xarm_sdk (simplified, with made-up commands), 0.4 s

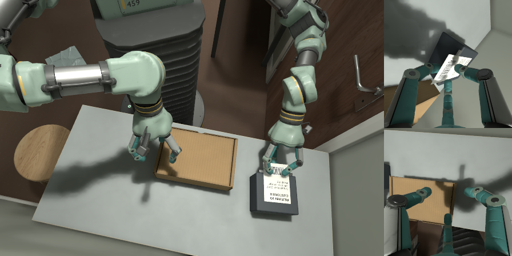R 492 -92 962, 36 -6 -93, -76 -60 -25, 73, tips 0 -45 146, 38 22 146, -38 22 147. L 629 225 887, 64 -29 -71, 68 64 36, 32, tips 0 23 147, 21 -12 146, -21 -12 146. Base. Camera 675 -84 1534, -35 16 -92, 32 95 4
right.set_servo_cartesian([492.3, -91.8, 962.4, -164.8, -15.1, -55.8])
right.set_gripper_position(435)
right.move_thumb(0.0, -44.8, 146.4)
right.move_index(38.1, 22.4, 146.4)
right.move_middle(-38.4, 21.9, 146.8)
left.set_servo_cartesian([628.8, 225.0, 886.8, 153.3, 37.5, 116.0])
left.set_gripper_position(193)
left.move_thumb(0.0, 23.3, 146.9)
left.move_index(21.1, -12.4, 146.5)
left.move_middle(-21.5, -12.3, 146.5)
base.move(0.0, 0.0, 0.0)

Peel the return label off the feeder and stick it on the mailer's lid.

right.set_servo_cartesian([503.1, -114.3, 964.1, -164.7, -15.2, -55.8])
right.set_gripper_position(436)
right.move_thumb(0.0, -44.9, 146.4)
right.move_index(38.6, 22.7, 146.4)
right.move_middle(-38.4, 22.1, 146.8)
left.set_servo_cartesian([625.7, 226.0, 889.3, 153.2, 37.5, 116.0])
left.set_gripper_position(105)
left.move_thumb(0.0, 13.9, 146.9)
left.move_index(15.0, -8.3, 146.5)
left.move_middle(-15.4, -9.3, 146.5)
